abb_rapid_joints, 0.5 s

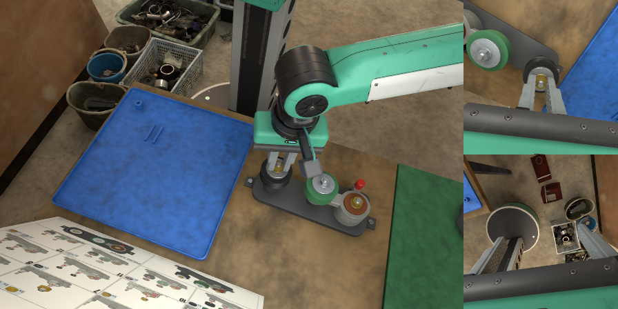R joints 117 76 -84 123 -66 113 -128, 398 -380 1161, 0 0 -100, 0 -100 0, 110. L joints 110 57 -115 118 -84 78 -98, 502 278 952, 0 0 -100, 41 -91 0, 16. Torso joints 606. Camera 822 317 1472, -48 -20 -85, -44 89 4
T_ROB_R: MoveAbsJ [116.9,76.3,-84.0,122.7,-65.7,112.7,-128.2], vmax, fine, tool0;
T_ROB_R: g_MoveTo 110.0;
T_ROB_L: MoveAbsJ [110.2,57.1,-115.3,118.4,-84.5,77.7,-97.6], vmax, fine, tool0;
T_ROB_L: g_MoveTo 16.0;
Set_torso [605.6];

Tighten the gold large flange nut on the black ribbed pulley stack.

T_ROB_R: MoveAbsJ [117.0,76.2,-83.9,122.6,-65.5,112.9,-128.2], vmax, fine, tool0;
T_ROB_L: MoveAbsJ [109.1,57.5,-113.7,118.4,-84.6,78.6,-160.0], vmax, fine, tool0;
T_ROB_L: g_MoveTo 0.0;
Set_torso [604.1];
